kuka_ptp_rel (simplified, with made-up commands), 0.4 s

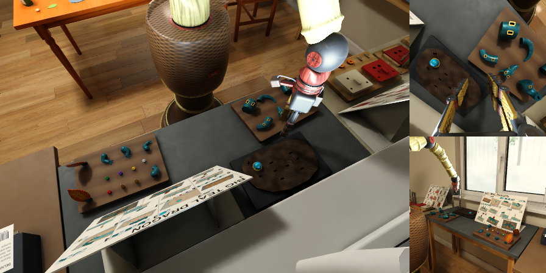R joints 0 19 39 81 -1 41 -35, 626 -7 106, 1 -1 -100, -58 81 -1, 50. Torso joints 195. Camera 806 -441 694, -43 27 -86, 56 83 -2

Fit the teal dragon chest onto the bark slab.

PTP_REL {A1 -9.92, A2 -2.96, A3 0.66, A4 3.22, A5 0.61, A6 -0.57, A7 -6.55}
